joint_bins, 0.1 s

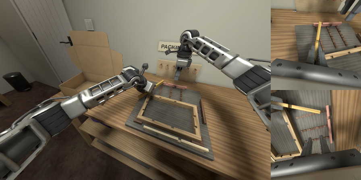R joints 84 46 -65 66 -102 107 -38, 538 -359 138, 0 1 -100, 82 -57 0, 24. L joints 70 -3 -73 71 -126 49 14, 536 -207 86, 41 -66 -63, -85 -53 0, 9. Torso joints 345. Base. Camera 125 -18 411, 77 -17 -61, -21 -98 0

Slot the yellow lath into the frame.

128 128 128 128 128 128 128 56 128 127 130 125 154 130 93 1 128 128 128 128
